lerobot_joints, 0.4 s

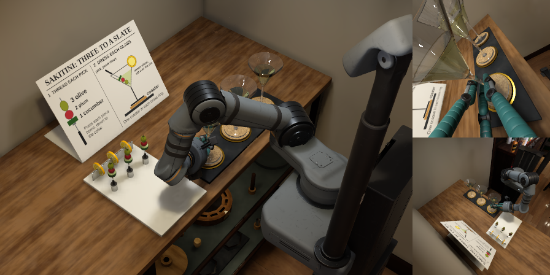R joints 16 -71 52 113 -69 83 -35, 470 -10 74, 23 -84 -50, -97 -26 0, 15. Torso joints 811. Camera -268 945 1369, 42 -54 -73, -78 -62 1
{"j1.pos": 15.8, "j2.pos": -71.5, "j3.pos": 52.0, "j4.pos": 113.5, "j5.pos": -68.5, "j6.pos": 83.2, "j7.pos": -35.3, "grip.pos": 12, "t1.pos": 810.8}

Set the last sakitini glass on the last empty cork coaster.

{"j1.pos": 15.8, "j2.pos": -71.5, "j3.pos": 52.4, "j4.pos": 113.4, "j5.pos": -68.5, "j6.pos": 82.9, "j7.pos": -35.1, "grip.pos": 8, "t1.pos": 810.9}
